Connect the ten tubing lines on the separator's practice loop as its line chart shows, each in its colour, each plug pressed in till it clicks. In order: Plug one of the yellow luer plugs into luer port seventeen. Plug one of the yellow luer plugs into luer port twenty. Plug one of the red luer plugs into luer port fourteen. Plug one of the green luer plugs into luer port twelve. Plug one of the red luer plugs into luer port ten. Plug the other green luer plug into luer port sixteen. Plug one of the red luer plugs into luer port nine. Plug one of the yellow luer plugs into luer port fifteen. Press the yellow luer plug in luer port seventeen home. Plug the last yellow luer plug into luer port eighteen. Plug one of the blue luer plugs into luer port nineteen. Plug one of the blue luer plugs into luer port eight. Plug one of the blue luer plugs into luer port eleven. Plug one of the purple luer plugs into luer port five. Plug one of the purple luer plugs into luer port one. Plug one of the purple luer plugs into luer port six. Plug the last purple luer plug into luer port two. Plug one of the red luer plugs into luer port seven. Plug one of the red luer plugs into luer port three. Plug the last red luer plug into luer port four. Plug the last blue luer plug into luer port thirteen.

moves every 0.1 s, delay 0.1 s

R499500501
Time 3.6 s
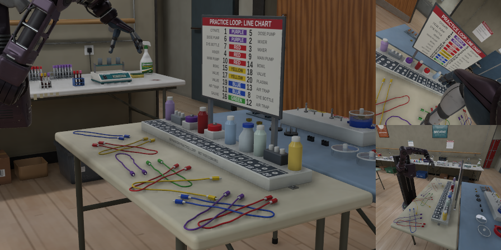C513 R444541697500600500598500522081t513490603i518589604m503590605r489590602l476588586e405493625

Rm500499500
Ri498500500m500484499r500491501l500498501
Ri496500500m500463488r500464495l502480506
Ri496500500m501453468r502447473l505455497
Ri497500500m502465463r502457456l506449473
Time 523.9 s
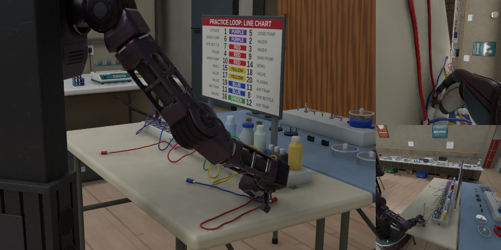C513 R547634587536566565417490556002t512528604i514548605m505537556r492534551l482533546e502568524

R497474500e500493472
R492462500m500501498r500501498
R487453500i501491497l500501499
R482451499500500500500t502511497i502489496
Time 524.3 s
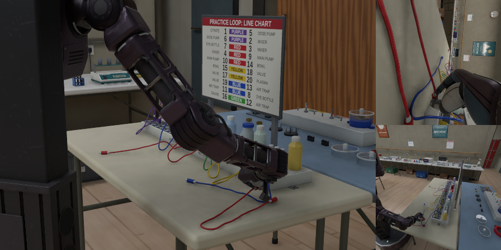C513 R546625587536567565418491556002t512528604i514548605m505537554r492534548l482534544e502566514

R478452497t502513496i502488495r500501499
R475453495t502515495i502486494
R474456493t502516494i502484493r499501499e498478465
R475458491t502518493i503483492e498477468
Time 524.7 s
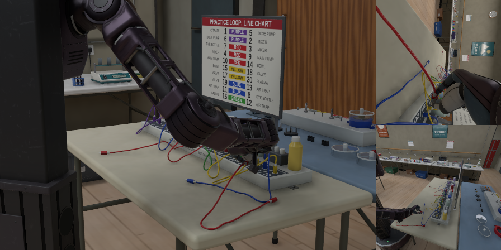C513 R538606586537567565418491556002t512528604i513547605m505538553r492535547l482535543e501559498

R477465491t503518493e497480474
R482472493r500501500
R489483497
R494491499t505514495i499486494
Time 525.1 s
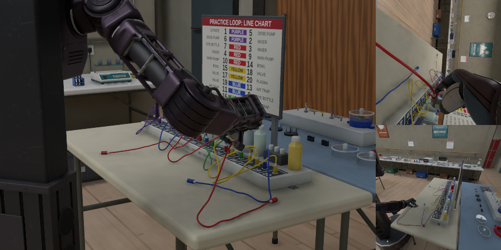C513 R529592582537567565418491556000t510529604i517547605m505538553r491536547l482535543e500551487

R498497500t505508498i497491497
Rt506506498i498493497
hold
Rt503507498i501492497
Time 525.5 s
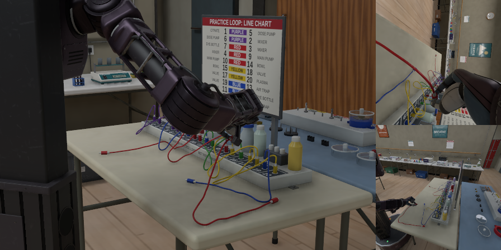C513 R528590582536567565418491556002t512528604i514548605m505538553r491536547l482535543e500550486

Rt501508498i501493498
hold
B501501500
B504504500
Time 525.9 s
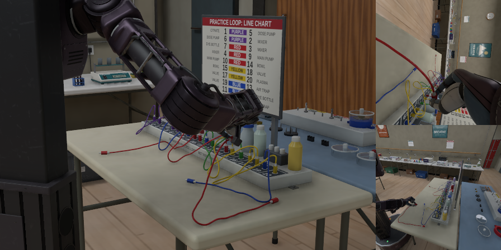C513 R528590582536567565418491556003t514528604i514548605m505538553r491536547l482535543e500550486

B508508500
B512513500
Rt500508498i501492497 B517517500
B521521500
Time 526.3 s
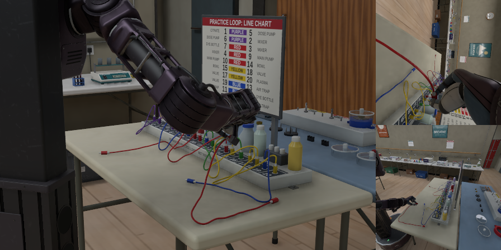C513 R526590585536567565418490556003t514528604i514548605m505538553r491536547l482535543e498550490

B526525501
B529530501
B533533500
B536537500
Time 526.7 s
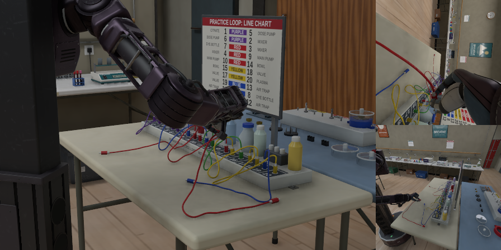C513 R519590598536567565417490556003t513527604i514547605m505538553r491536547l482535543e491550502

B539539501
B542543501
B545545500
B548548500
